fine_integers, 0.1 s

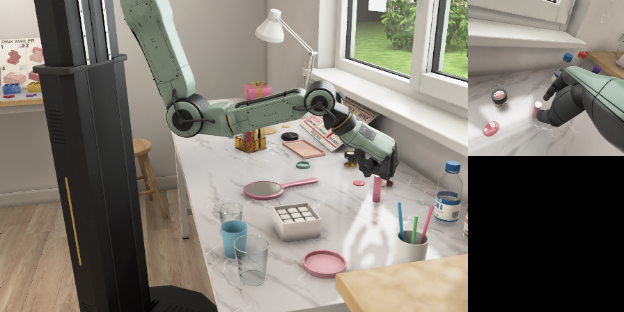R 663 152 88, 4 36 -93, 99 -12 0, 15, tips 20 33 149, 20 81 150, 8 52 89, -14 48 80. Base. Camera 793 -1015 553, -39 85 -34, 91 41 -3
66344,15225,8764,-21451,-19057,-3939,1488,1958,3262,14894,2011,8086,15029,781,5233,8920,-1368,4816,7964,0,0,0

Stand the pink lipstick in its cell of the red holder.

66429,16405,7657,-21471,-19084,-4040,871,1959,3748,14893,2113,7501,15027,784,5190,8978,-1369,4815,7974,4,0,1
